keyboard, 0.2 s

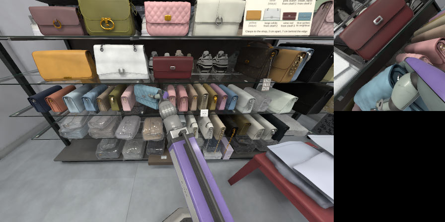R -76 290 643, -76 10 64, 65 -1 76, 55, tips 15 8 124, 20 80 123, 3 76 123, -13 77 119, -29 87 105. Base. Head -2 33. Camera 1102, 0 55 84, 100 0 0

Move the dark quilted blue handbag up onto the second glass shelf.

> d7 r4 s9 k1 q5 l1 x15 thumb -1 0 0
